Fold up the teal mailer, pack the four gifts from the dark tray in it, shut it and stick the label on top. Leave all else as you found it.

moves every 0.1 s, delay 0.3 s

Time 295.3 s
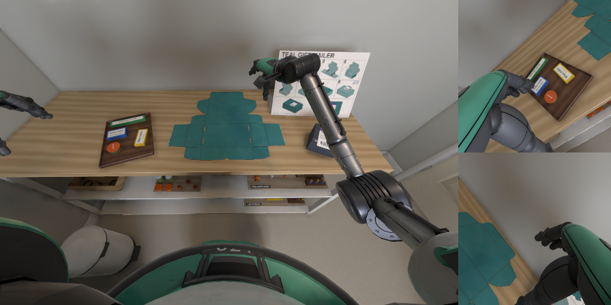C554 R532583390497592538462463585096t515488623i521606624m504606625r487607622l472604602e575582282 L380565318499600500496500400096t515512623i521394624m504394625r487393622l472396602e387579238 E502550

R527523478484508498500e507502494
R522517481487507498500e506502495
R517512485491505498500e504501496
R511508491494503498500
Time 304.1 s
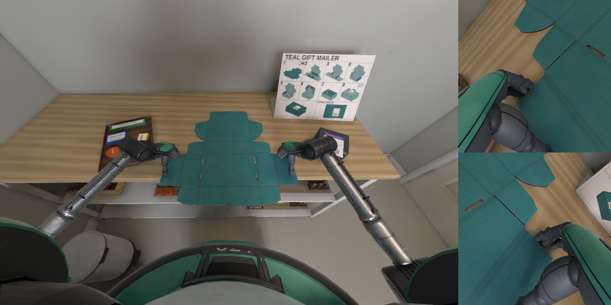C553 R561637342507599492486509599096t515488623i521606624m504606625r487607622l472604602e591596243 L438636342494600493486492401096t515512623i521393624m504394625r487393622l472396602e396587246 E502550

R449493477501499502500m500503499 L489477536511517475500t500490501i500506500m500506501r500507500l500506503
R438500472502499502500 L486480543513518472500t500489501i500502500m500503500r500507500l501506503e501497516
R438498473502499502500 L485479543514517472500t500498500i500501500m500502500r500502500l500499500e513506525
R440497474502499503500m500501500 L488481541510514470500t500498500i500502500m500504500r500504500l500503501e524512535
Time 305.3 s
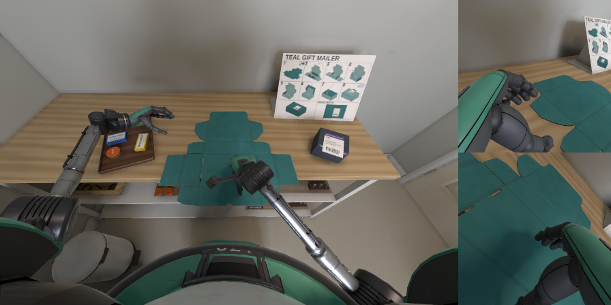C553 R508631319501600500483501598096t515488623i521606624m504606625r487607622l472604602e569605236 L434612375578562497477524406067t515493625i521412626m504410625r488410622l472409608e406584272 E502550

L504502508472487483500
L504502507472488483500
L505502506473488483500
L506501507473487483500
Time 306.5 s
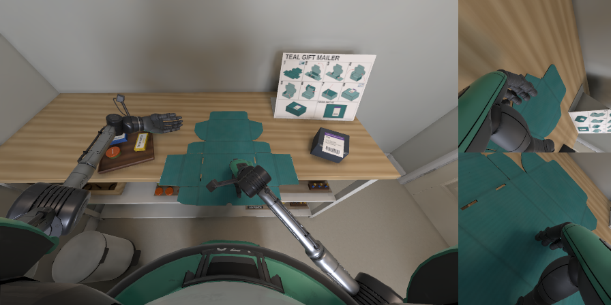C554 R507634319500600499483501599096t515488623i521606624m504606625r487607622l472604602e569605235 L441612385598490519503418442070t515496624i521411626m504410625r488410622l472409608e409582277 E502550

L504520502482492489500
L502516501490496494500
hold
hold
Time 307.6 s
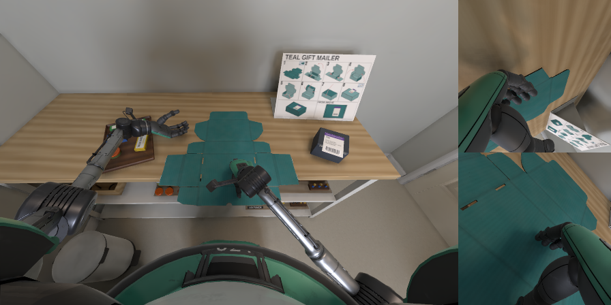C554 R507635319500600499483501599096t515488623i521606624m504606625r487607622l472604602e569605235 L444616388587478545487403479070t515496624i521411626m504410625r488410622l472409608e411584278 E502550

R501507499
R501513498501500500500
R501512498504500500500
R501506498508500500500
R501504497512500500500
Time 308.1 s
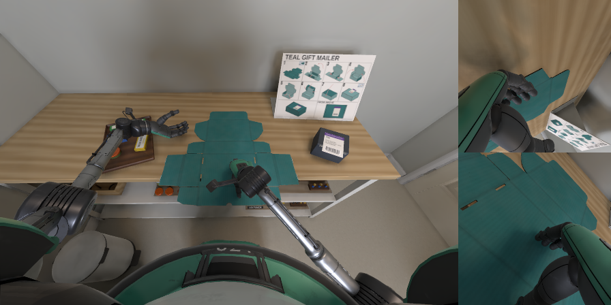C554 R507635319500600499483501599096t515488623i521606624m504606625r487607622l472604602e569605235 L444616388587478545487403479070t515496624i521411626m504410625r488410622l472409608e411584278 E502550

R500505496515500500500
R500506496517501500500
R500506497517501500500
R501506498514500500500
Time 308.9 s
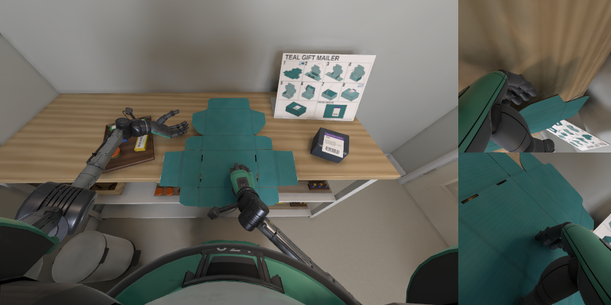C553 R508641318500594534483467593096t515487623i521606624m504607625r487607622l472604602e574602220 L444616388587478545487403479070t515496624i521411626m504410625r488410622l472409608e411584278 E502550

hold
hold
Rm501498500 L521498501500505500500
L541497502500510501500
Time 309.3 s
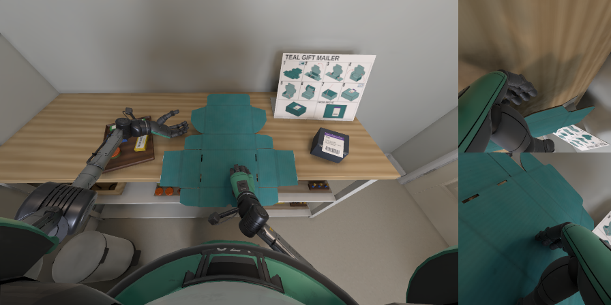C553 R508641318500593537482463591096t515487623i521606624m504607625r487607622l472604602e574602219 L444616388587478545487403479070t515496624i521411626m504410625r488410622l472409608e411584278 E502550

L549498503500512502500
Rt500502501 L543499502501511502500
Rm500498501 L524489498508509501500
R500501501499500500500t500502500 L505480494516507500500
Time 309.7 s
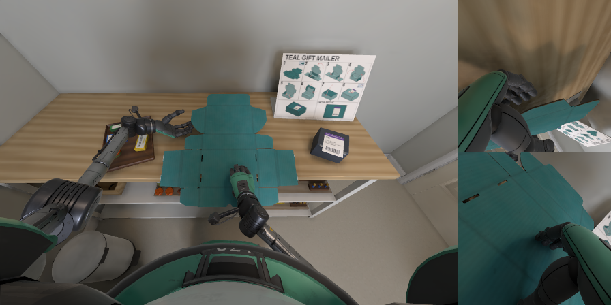C553 R508641318500593537482463591096t515487623i521606624m504607625r487607622l472604602e575602219 L452616388590479539486403480070t515496624i521411626m504410625r488410622l472409608e414583281 E502550

R500500501495500500500t500502500 L496482493521507500500
R500499502490500500500 L497491494524508501500
R501499504486500500500m500498501 L499497494526509502500m500501500
R501499504484500500500t500499500e496504522 L500498492526510503500
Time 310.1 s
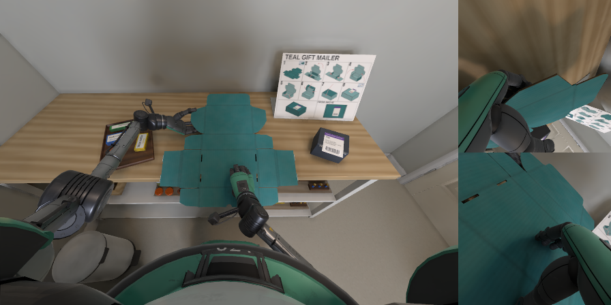C554 R507641318500593537482464591096t515488623i521606624m504606625r487607622l472604602e574602219 L463612387594477524484406471070t515496624i521411626m504410625r488410622l472408608e418583284 E502550

R500500504483500500500e495504524 L500497488526510504500
R501502504483500499500 L500496485527510504500
R501504503484500499500 L500495481527509505500
R501505502486500500500m500500501 L500493477527509506500i500503500m500502499e490507485
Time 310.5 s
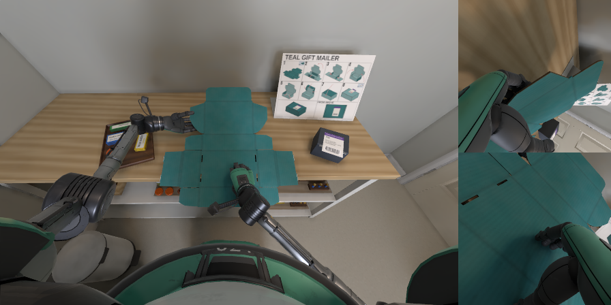C553 R507639318500597522483478596096t515489623i521606624m504606625r487607622l472604602e573603225 L463609383597475502481421442071t515496624i521409625m504409625r488410622l472408608e420584284 E502550

R501505500 L499489473529511504500i500504500
Rm500501502 L498486469531515501500
R501506499496500499500 L497489467531516500500m499502500
L496491467531516501500
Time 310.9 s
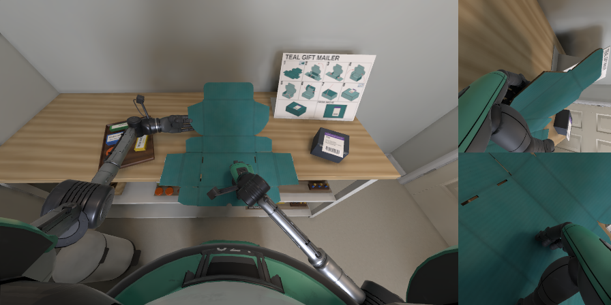C553 R507638319500600505483495598096t515488623i521606624m504605625r487607622l472604602e571604232 L463607374597487481476447419071t515496624i521409625m504410625r488410622l472408608e418586280 E502550

L496495467530516502500i501503500m500500501
L497498467530516502500
L497502467529515502500
L497505468529515502500i500503501
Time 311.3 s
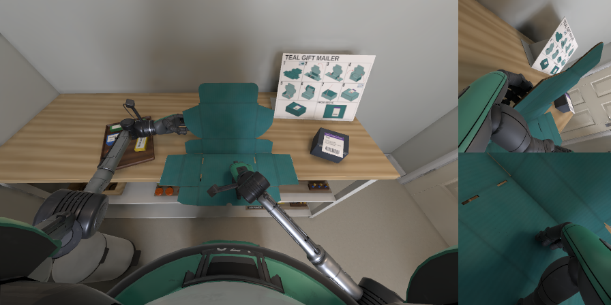C553 R507638319500600503483497599096t515488623i521606624m504606626r487607622l472604602e570605233 L461603358589506455456490411070t515496624i521410625m503411625r488410622l472408608e415588275 E502550

Rm500501500 L497508470527514503500
L498510473526512504500
L498511475523509505500
L499511479520507505500
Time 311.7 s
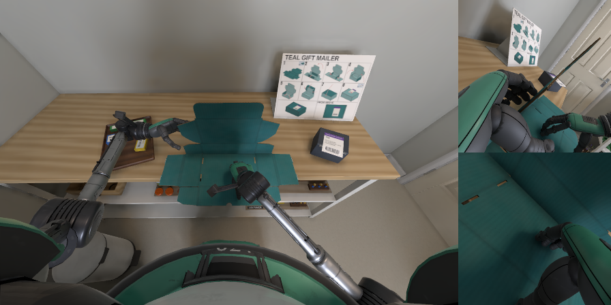C553 R507638319500600503483497599096t515488623i521606624m504606626r487607622l472604602e570605233 L459605345579528445439520423070t515496624i521410625m504411626r488410622l472408608e414590272 E502550

L499507488512504503500
L500503496
hold
hold
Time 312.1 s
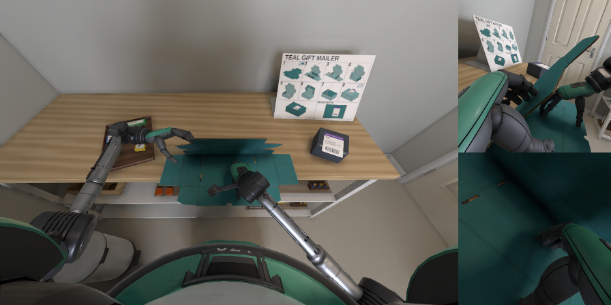C553 R507638319500600502483498599096t515488623i521606624m504607625r487607622l472604602e570605233 L458610334567553449426539445070t515496624i521411626m504411626r488410622l472408608e411592265 E502550

hold
Li499502500
L500501501
Li499502499
Rm500500501
hold
Li500501500
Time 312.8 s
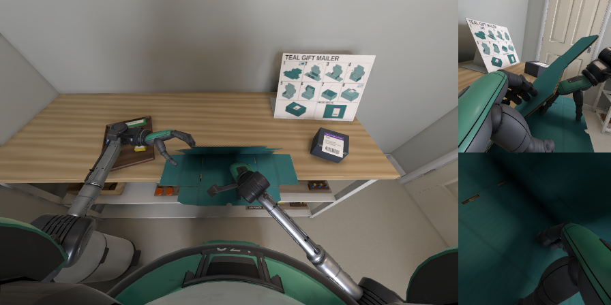C553 R507638319500600502483498599096t515488623i521606624m504607625r487607622l472604602e570605233 L458611334567554449426540446069t515496624i521411625m504411626r488410622l472408608e411592265 E502550

hold
Lt500498501i501504501
R501506500 L501497509492497498500t500492501i501503501m500506500r500506500l500506501
R501508500 L502493520479491496500t500488500i500502500m500512499r500512500l500512501
L503489528471488495500m500511500r500512500
L503487529468487494500t500501500i500502500m500498500r500503500l500501500e502496511
R501508500 L501488530467485495500t500501500i500503500m500496500
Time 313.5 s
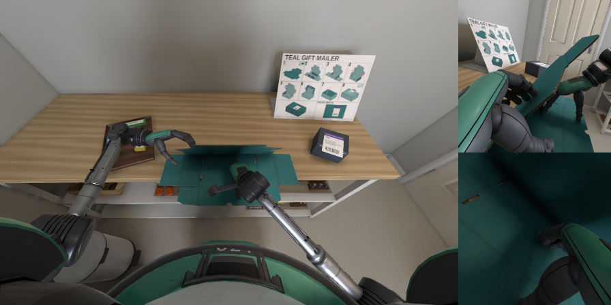C553 R507638319500600502483498599096t515488623i521606624m504607625r487607622l472604602e570605233 L458610335568551448427538443066t515494625i521413625m504412626r488411622l472410609e412592266 E502550

L498492531467484496500t500496499i500509500m500501499r500498500l500498500
L497496533468484497500r500505500l500506500
L496499535468484497500m500505500
L486503536467484498500t500495500i500505500m500504500r500507500l500507500
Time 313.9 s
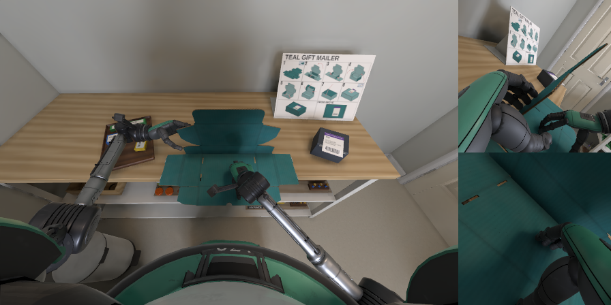C553 R507638319500600503483497599096t515488623i521606624m504606625r487607622l472604602e570605233 L460604346582521446443512419057t515488625i521415625m504416625r488419622l472417610e413590271 E502550

L469507537465484498500t500496500i500504500m500504500r500500499l500499500
L461510534471486500500t500494500i500505500m500504500r500499500
L464512528481491504500t500504500i500499500m500500501
Rt500500499 L477512517495498509500
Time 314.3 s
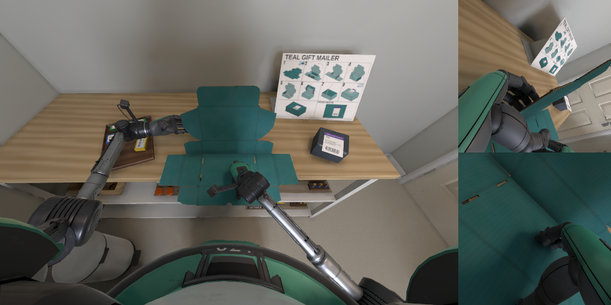C553 R507638319500600503483497599096t515488623i521606624m504606625r487607622l472604602e570605233 L457602361593495463463473411044t515481624i521423625m504421625r488424622l472423610e413588274 E502550

L491511506507504512500t500506501
Rt500501500m501501502 L500511499513507512500
Rt500502501 L502511498514508512500
Rt500501501 L501513498517510515500
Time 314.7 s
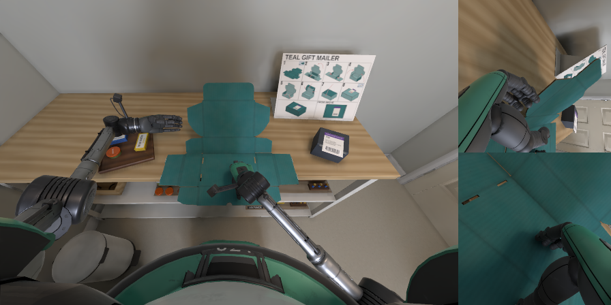C553 R508638319500600503483497599096t515488623i521606624m504606625r487607622l472604602e570605233 L443606372597491478477447418042t515481624i521424625m504424626r488423622l472420610e412580283 E502550

Rt500500501 L499515499521512519500
Rt500499500 L497517499524513522500
Rm501502501 L498518498525513522500
L499518497524514522500
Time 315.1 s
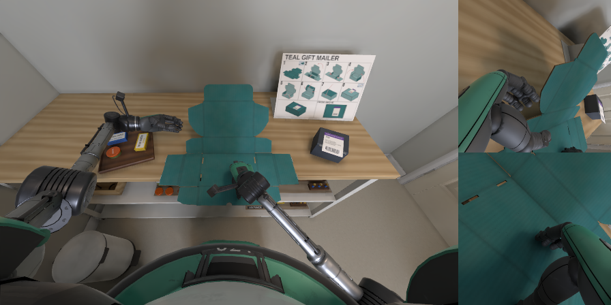C553 R507638319500600504483497599096t515489623i521606624m504606626r487607622l472604602e570605233 L443613371592520466475464410045t515484625i521423625m504423626r488423622l472420610e412577287 E502550

Rm500502500 L500518496524514522500
L500518496525513522500e487506483
Rm500502500 L500519495525513522500e486507480
L500519495524513522500e487507480
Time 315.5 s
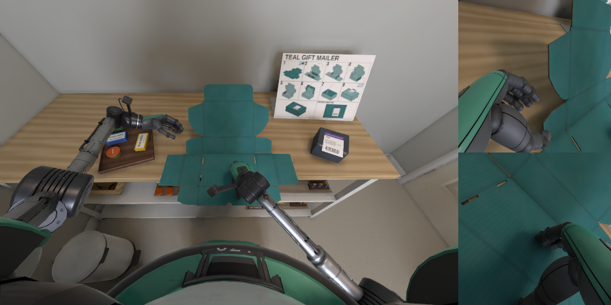C553 R507638319500600504483496599096t515488623i521606624m504606626r487607622l472604602e570605233 L442621370575555463466484407045t515484625i521423625m504423626r488423622l472420610e410578284 E502550

L500520494524513521500
L500514496518510516500
L500506499508505507500
Rt500500499
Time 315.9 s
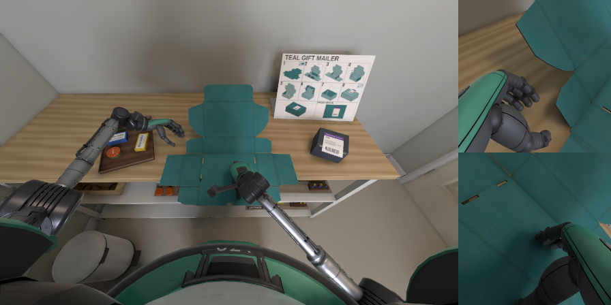C553 R507639319500600503483497599096t515488623i521606624m504606625r487607622l472604602e570605233 L440630368544587477450503413045t515484625i521423625m504423626r488423622l472420610e405581277 E502550

Rt500501499 L500501502500500500500
Rt501501500m500502501 L500501501
hold
Rt500500501
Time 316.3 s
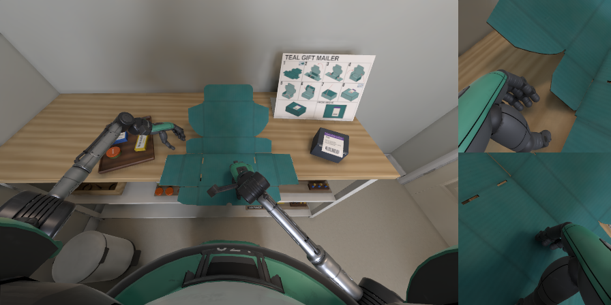C553 R507638319500600503483497599096t515488623i521606624m504606625r487607622l472604602e570605233 L440633367530595489441509420045t515484625i521423625m504423626r488423622l472420610e403582272 E502550

hold
hold
Rt500499500
hold
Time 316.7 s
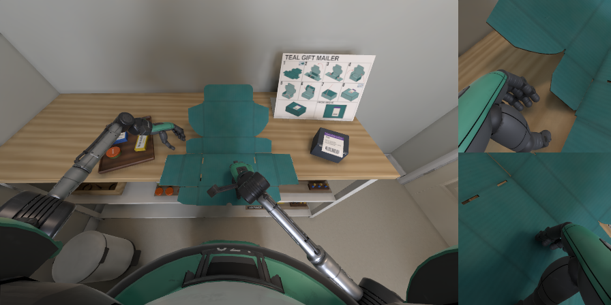C553 R507638319500600503483497599096t515489623i521606624m504606625r487607622l472604602e570605233 L440634367530595489441509420045t515484625i521423625m504423626r488423622l472420610e403582272 E502550

Rt500499499 L511505504498500501500
L528511508497500502500
Rm501503500 L529508501497500502500
L514497486499500501500
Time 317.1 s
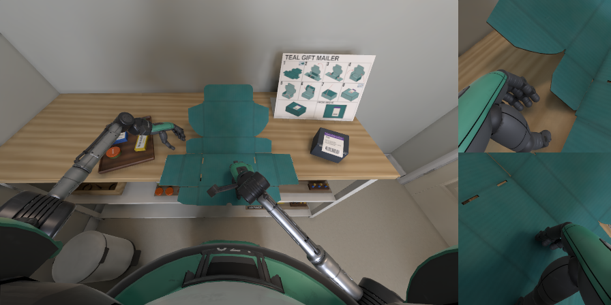C553 R507638319500600503483497599096t515489623i521606624m504606625r487607622l472604602e570605233 L440634367529595489441509420045t515484625i521423625m504423626r488423622l472420610e403582272 E502550

Rt500500501 L500486473502501498500
Rt500501501m500503501 L496476467504502496500
L504475467504504494500
L516482470504505494500
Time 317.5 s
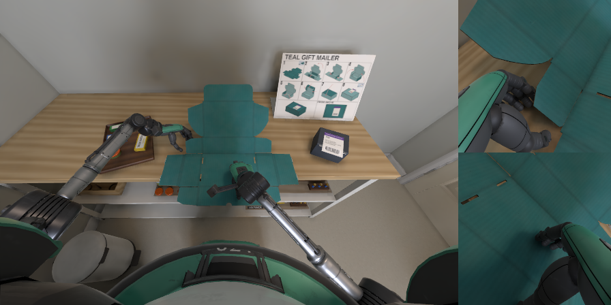C553 R507638319500600503483497599096t515488622i521606624m505606625r487607622l472604602e570604233 L448635364528595486441505419045t515484625i521423625m504423626r488423622l472420610e405583273 E502550

R501508500 L530488479506505496500
Rt500499499 L541491491509503501500
L543496500511502506500
Rt500500499 L537501504513501510500
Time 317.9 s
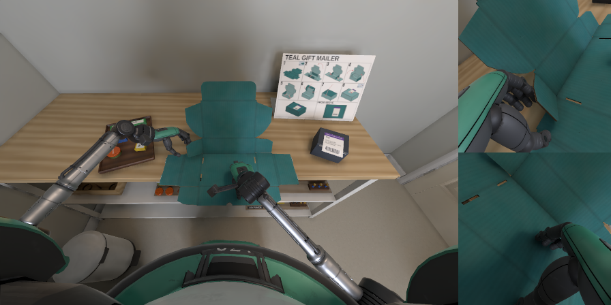C553 R508638319500600503483497599096t515489623i521606624m504607625r487607622l472604602e570605233 L454625350534594493437517424045t515484625i521424625m504423626r488423622l472420610e395583258 E502550

Rt500501500 L512502503505500505500i501499501
Rt500500501 L480500500491500494500
L455501501486499491500
L449504504488497494500
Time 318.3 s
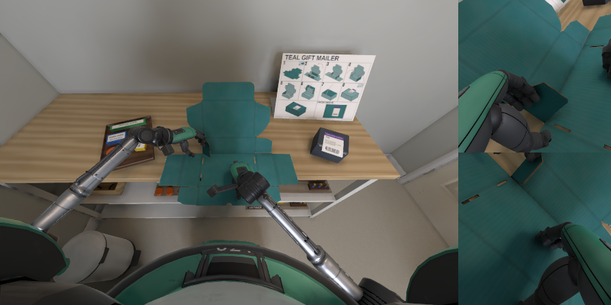C553 R507638319500600503483497599096t515488622i521606624m504607625r487607622l472604602e570605233 L467624350525597505434521428045t515484625i521423625m504423626r488423622l472420610e398586259 E502550

L462505504493497499500
L483503503
R501508500496499500500t501499500
hold
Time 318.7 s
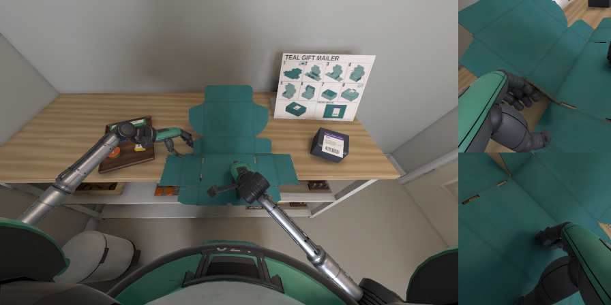C553 R508638319500600503483497599096t515488623i521606624m504606625r487607622l472604602e570605233 L450625350533594491438515423045t515484625i521423626m504423626r488423622l472420610e394582258 E502550

Ri500497501m501501501 L500500501
R501503500496499499500t500505501i500490501m500494500r500494500l500496502 L500499487506501497500e488493483
R501495499496497499500t500511501i500484501m500488500r500488500l500491504 L501496466515504493500e479490456
R500490501497493500500t499512501i500487500r500488500 L502494451522506490500
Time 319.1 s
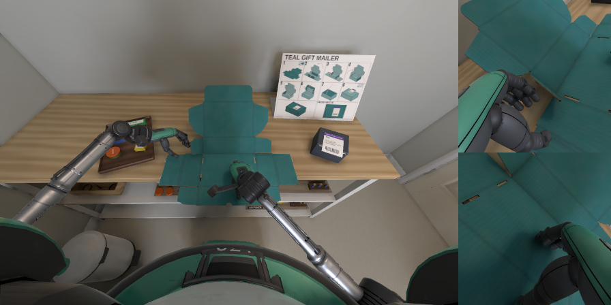C553 R507638319500600503483497598096t515488623i521606624m504606625r487607622l472604602e570604233 L449625351533594491438514423045t515484625i521423626m504423626r488423622l472420610e393581258 E502550

R501492509498483500500t500513500i500488500m500488500r500488500 L503492445525506489500
R503499517499474500500t500512500i500488500m500488500r500488500l501495503 L502491444525506489500
R504502520500468500500t500512500i500488500m500488500r500488500l501490503 L506495442526506488500
R504500520500465500500t500512500i500495500m500488500r500488500l501487503 L513501439527505486500
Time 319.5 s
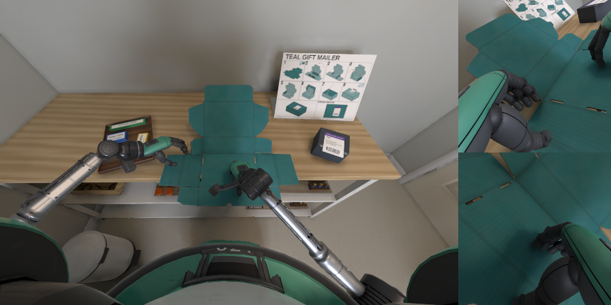C554 R508636320500600500471500596076t515501624i521589625m504594625r488594622l472596606e573604237 L451623333545589513436542436045t515484625i521423626m504423626r488423622l472420610e388579235 E502550

R504498520500464500500t500504500i500496500m500495500r500495500l500491501 L524510442525501485500
R504498520500464501500t500503500m500495500r500495500l500495500 L536520450519496485500
R504499520500464501500t500503500m500496500l500496500 L546527456514493484500e565507463
R504499522500463500500t500507500i500497500m500497500l500497500 L551528459512492484500e547500475
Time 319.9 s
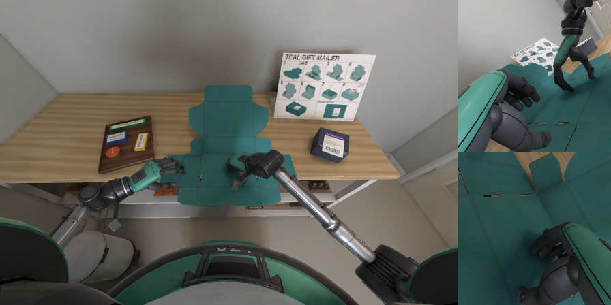C554 R509636328501600500429501571051t515514624i521579625m504581625r488580622l473583609e583598251 L457622310561568540444573462045t515484625i521423626m504423626r488423622l472420610e409587203 E502550

R503498522500465500500t501520497i500490499m500495499 L540529471508493488500e523501491
R502497519500468501500t500502500i500498500m500499500 L520530488504497494500e509508507
R501504511500479501500t500496500i500503500 L505523509e502514519
R499515503t499490501 L499511527e498516524
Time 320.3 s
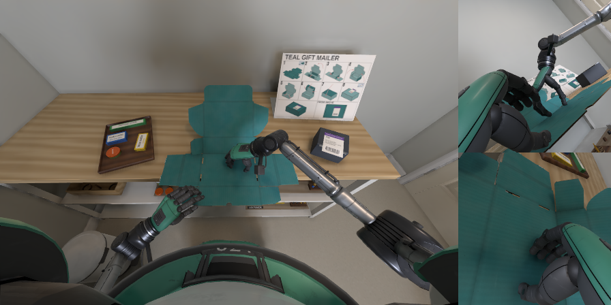C553 R510636336501600500405501532043t515518624i521576625m504577625r488577622l473580609e585592263 L475631295568547556463588471045t515484625i521423626m504423626r488423622l472420610e427589193 E502550

R500518499500500500500m500501500 L499503526500500500500e497512520
R501512498
L501490502497501503500
Rt500499501 L501475503494502507500e486489487
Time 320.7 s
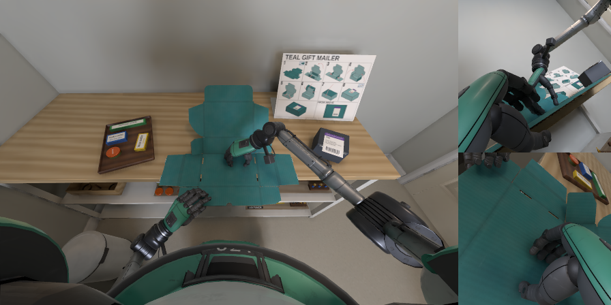C553 R511637340500600500400500508043t516518624i521576625m504576625r488577622l473580609e581588272 L477639301569543558466590473045t515484625i521423626m504423626r488423622l472420610e430593199 E502550

Rm500501501 L502463511491504510500
Rt500498501 L504459522490504511500i500500499
Ri500501501 L505462532490505513500t498496499
L506470539489505515500t497494499
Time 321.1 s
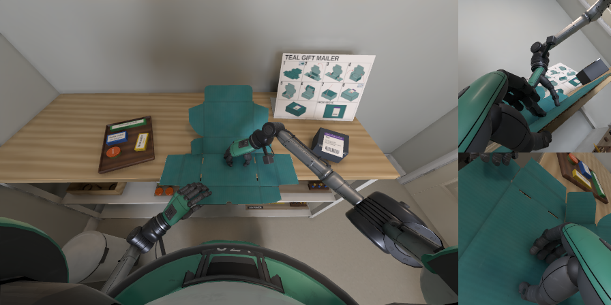C553 R510637340500600500400500509044t515518624i521576625m504576625r488577622l473580609e581588273 L478633303567551554460586468047t516485625i521423626m504423626r488423622l472420610e426592199 E502550

Rm500502501 L507484544488505517500t497491499e432481579
L508498548488505517500t496489499e456486584
Ri501502500m500502500 L504504539491503513500t496487499e484495559
Rt500497501 L500502521495501507500t496488499e497500526
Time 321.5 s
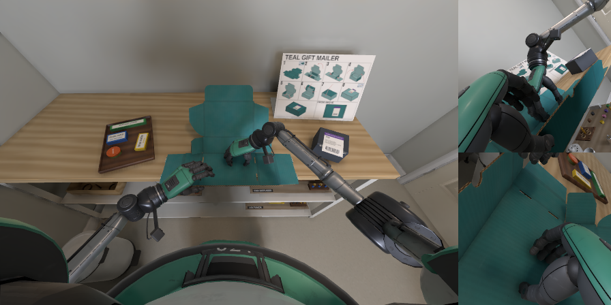C553 R510637341500600501400500509043t515517624i521576625m504576625r488577622l473580609e581588273 L480620315558572540441570459053t517491624i522423625m504423626r488423622l472420610e404587212 E502550

Ri501502500m500502500 L493500496501499498500t495490499e500500487
L484501474507497490500e512505449
L478503463510496485500t495497500
Rm501501500 L475507463510495485500t496500500
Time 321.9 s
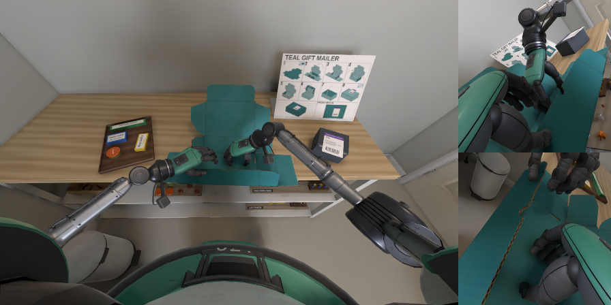C553 R510637341500600501400500509044t514518624i521577625m504577625r488577622l473580609e581588273 L480620326547583530430556455043t517481624i522423625m504423626r488423622l472420610e392584236 E502550

L475513467509494487500t497502500
Rt502496500 L468519479504491494500t499503500
L456524496497487503500t502505501e508491479
Rt502495500i501501500m499499500 L460520504494489507500t503505501e493489492
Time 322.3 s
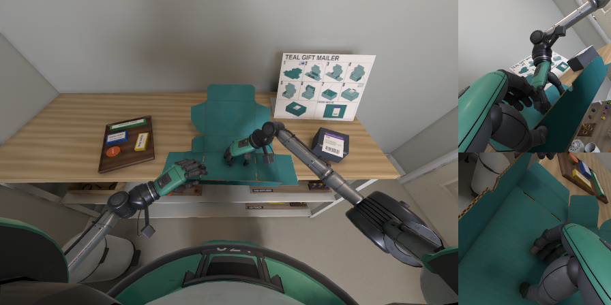C553 R510637341500600501400500509045t514518624i521577625m504578625r488577622l473580609e581588273 L471621311561566544447575461039t512477624i522423625m504423626r488423622l472420610e408587205 E502550

Rt503495501 L478511503
Rm499499500 L494503501498498501500
Lt501501500
hold
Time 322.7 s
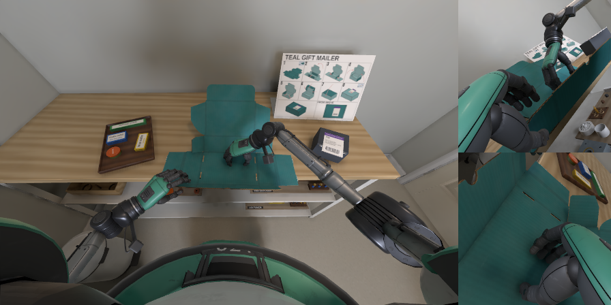C553 R510637340500600501400500509045t514517624i521577625m504578625r488577622l473580609e581589273 L458628311551570549449571452043t514482624i522423625m504423626r488423622l472420610e410585200 E502550

Rt503495501
Ri500501501 L498499509500502500500
Rm500499500 L494496522501506499500
Rt504495502 L497489534503509497500
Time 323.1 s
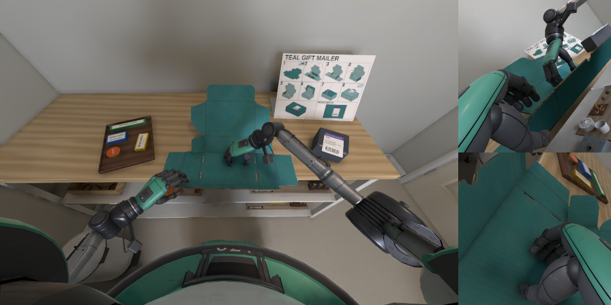C553 R510637341500600501400500509045t514517624i522577625m504577625r488577622l473580609e581588273 L457629311551571549449571451045t515483624i522423625m504423626r488423622l472420610e409585199 E502550

Rt504495501 L504481538505510494500
Rt504495501 L516479535504514493500e491514548
Rm500501500 L527482527503520495500e490510554
L537489516501524499500e491506553
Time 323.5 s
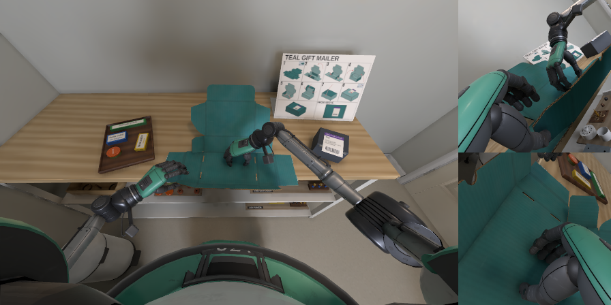C553 R510637341500600501400500509044t514517625i521577626m504576625r488577622l473580609e581588273 L456625320557568546447574458045t516484625i522423625m504423626r488423622l472420610e406588208 E502550

Rt504494500 L544495504499525503500e495503548
Ri499502500 L538499497499520504500e499501535
Rt505495500 L525501496499511502500e501501519
L499501500500499500500
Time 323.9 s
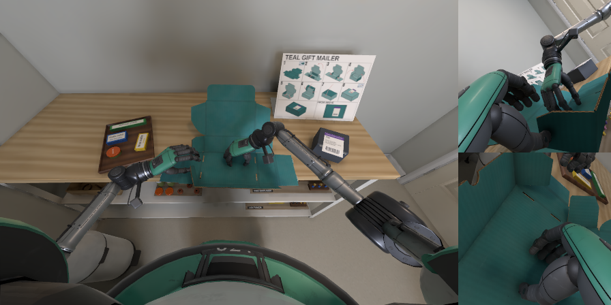C553 R510637340500600501400500508045t514517625i521576626m504577625r488577622l473580609e581588273 L469619328572563529441577477046t515484624i522423625m504423626r488423622l472420610e403592230 E502550

Rt505495501i499502500 L471499504501486498500
L455502502501477497500t500499499
L453508495501473496500t500499500
L450514486502480495500t501500500
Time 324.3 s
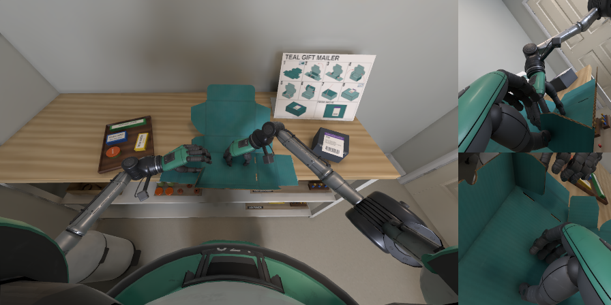C553 R510637340500600500400500508045t514517624i521577626m504577625r488577622l473580609e581588273 L474619327572566522437576482045t515483624i522423625m504423626r488423622l472420610e402593238 E502550

L445517477504494492500t500501500e509498474
L441518474506503490500e502498494
Rt506494501i500502500 L439518474507505490500e498500506
L450528481505504492500e499505516
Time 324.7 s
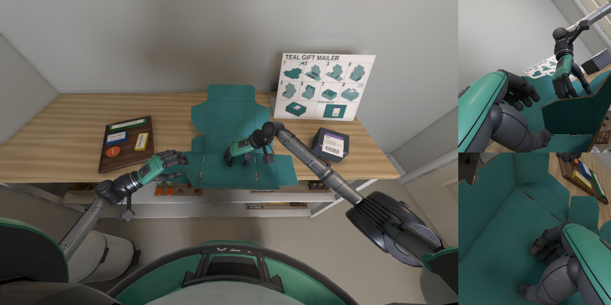C553 R510637341500600501400500508045t514517624i521577625m504577625r488577622l473580609e580588273 L451623323569558544451581468045t515483624i522423625m504423626r488423622l472420610e405592218 E502550

Ri500502500 L469545492e503510528
L488544505e506512534
L501529516e507509531
L508512524500500501500e506506526
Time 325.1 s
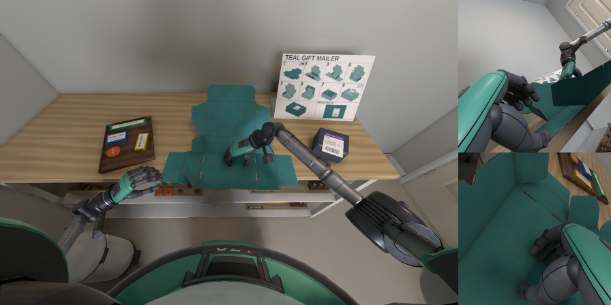C553 R510637341500600501400500508045t515517624i521577625m504577625r488577622l473580609e581588273 L432632315577547544459588477045t515484624i522423625m504423626r488423622l472420610e405592220 E502550

L511502528e505504523
Rm501499500 L509487521499500502500e499500506
L503469508498500503500e490493482
L504454501498502504500e483488474
